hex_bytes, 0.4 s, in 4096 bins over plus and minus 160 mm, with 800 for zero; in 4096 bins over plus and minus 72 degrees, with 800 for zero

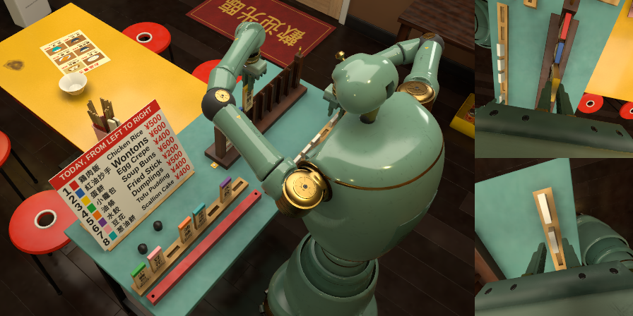R 380 1260 1137, 0 100 0, 77 -1 -63, 31. L 42 1057 1087, 0 100 0, -77 0 63, 11. Base. Camera 2119, 0 80 60, 100 -1 0

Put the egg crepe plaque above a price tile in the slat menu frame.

8017FE8A2800800800B847FC802B927FC80F800FFF800800800
